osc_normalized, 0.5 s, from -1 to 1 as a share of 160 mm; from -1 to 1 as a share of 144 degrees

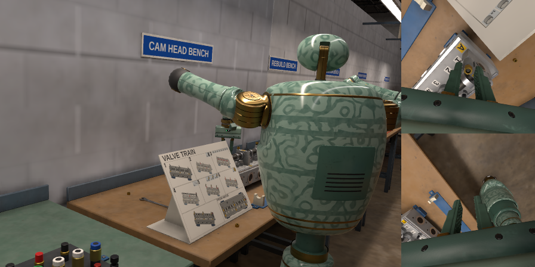R 433 -356 317, 0 0 -100, -90 -43 0, 22. L 416 214 197, 0 0 -100, 25 97 0, 22. Base. Camera -1094 595 534, 97 -17 -16, -16 -99 6

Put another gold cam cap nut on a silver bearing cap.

[0.000, 0.000, 0.000, 0.000, 0.000, 0.000, 0.59, 0.061, 0.164, 0.157, 0.000, 0.000, 0.021, 0.59, 0.000, 0.000, 0.000]
